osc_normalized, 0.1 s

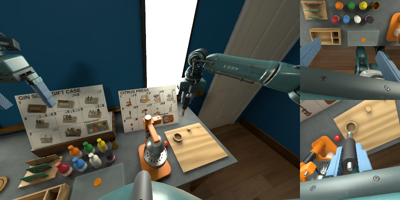R 506 -211 305, 1 0 -100, -2 -100 0, 24. L 349 320 443, 1 0 -100, 0 -100 0, 110. Base. Camera 116 -5 617, 80 -4 -60, -6 -100 0

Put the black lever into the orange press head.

[-0.035, 0.114, 0.089, -0.002, -0.001, 0.172, 1.00, 0.000, 0.000, 0.000, 0.000, 0.000, 0.000, -1.00, 0.000, 0.000, 0.000]
